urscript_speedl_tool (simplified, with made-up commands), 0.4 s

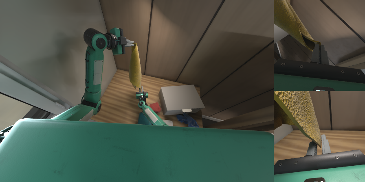R 41 768 520, -7 10 99, 100 0 7, 13. L -31 298 502, 66 44 61, -8 -77 63, 2. Base. Head 3 58. Camera 1703, 0 85 53, 100 0 0

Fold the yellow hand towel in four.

right: speedl(in_tool([0.000, 0.001, 0.000, 0.00, 0.00, 0.00]), a=5)
right: rq_move(237)
left: speedl(in_tool([0.000, 0.000, 0.000, 0.00, 0.00, 0.00]), a=5)
left: rq_move(255)
set_base([0.000, 0.000, 0.000])
set_head([0.00, 0.00])
